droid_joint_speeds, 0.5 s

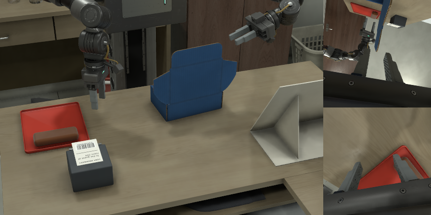R joints 120 30 -130 83 -67 25 -97, 609 -333 113, 6 -1 -100, 84 -54 6, 65. L joints 90 40 -70 74 -52 46 62, 641 142 271, 4 -95 -31, 100 5 0, 30. Torso joints 610. Base. Camera 2052 -633 1045, -79 28 -55, 34 94 0

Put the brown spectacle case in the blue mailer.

[-0.15, 0.03, -0.29, -0.63, -0.06, 0.18, -1.39, 0.41, 0.00, 0.00, 0.00, 0.00, 0.00, 0.00, 0.00, 0.73, -0.002, 0.000, 0.000, 0.000]
